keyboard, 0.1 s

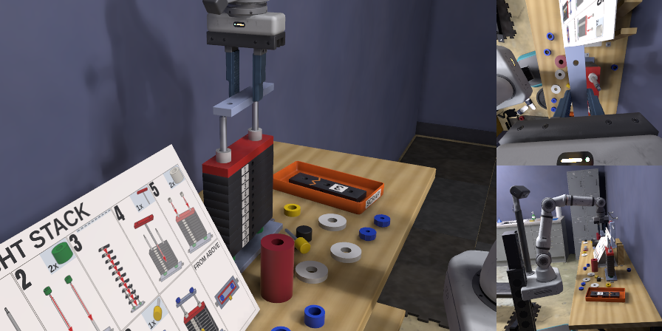R -5 226 837, -1 100 0, -92 0 40, 29. Camera 1378, 0 39 92, 100 0 0

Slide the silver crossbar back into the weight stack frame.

> a2 r2 w19 e1 x29
